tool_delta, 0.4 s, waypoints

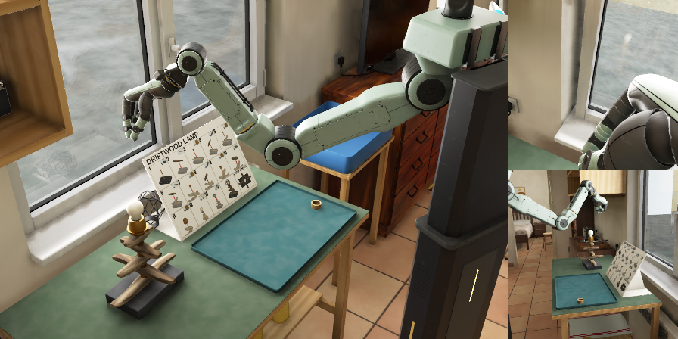R -330 719 1348, -24 89 -38, -83 0 55, 0, tips 19 50 149, 22 64 150, 8 52 88, -14 49 77. Base. Camera 1196, 0 53 85, 100 0 0

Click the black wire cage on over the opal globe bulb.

R498503501500501500501t500504498i501496499m500500495r500501496 B573500500
